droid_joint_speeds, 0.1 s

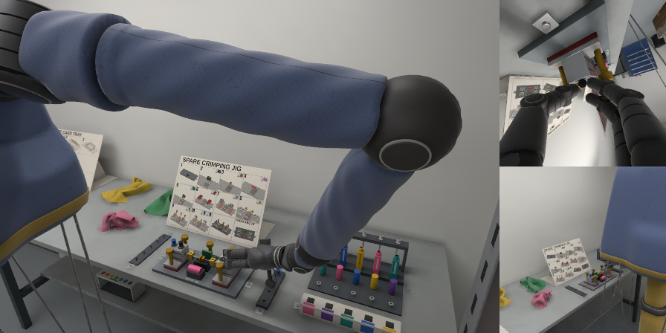R joints 56 81 -117 106 3 38 -32, 450 -373 898, 20 89 -40, -86 36 36, 12, tips 0 -18 176, 15 17 178, -15 16 178. Torso joints 916. Base. Camera -276 -783 1543, 83 40 -38, 42 -91 -3

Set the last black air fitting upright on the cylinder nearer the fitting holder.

[-0.07, 0.03, 0.01, 0.05, 0.17, -0.13, 0.11, 0.92, 0.000, 0.000, 0.000, 0.000, 0.000, 0.000, 0.000, 0.000, 0.000, 0.000, 0.000, 0.000, 0.00]
